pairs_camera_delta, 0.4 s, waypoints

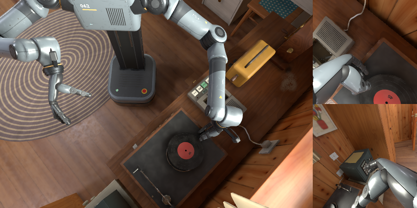R -278 15 693, 72 58 38, -59 80 -10, 96, tips 17 -13 122, 29 106 124, 6 107 125, -18 107 121. L 221 162 934, -66 59 47, -51 10 -85, 20, tips 17 -28 124, 25 -65 124, 6 -65 124, -14 -65 121. Camera 1060, 0 -28 -96

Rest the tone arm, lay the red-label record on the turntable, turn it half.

R: position x=+0 y=+0 z=+0 | L: position x=-9 y=-6 z=+0 rotation rx=+0.8 ry=-1.2 rz=-6.5 grip=+1 thumb thumb_x=+0 thumb_y=+0 thumb_z=-1 index index_x=+0 index_y=+0 index_z=+1 middle middle_x=+0 middle_y=+0 middle_z=+0 ring ring_x=+0 ring_y=-1 ring_z=+1
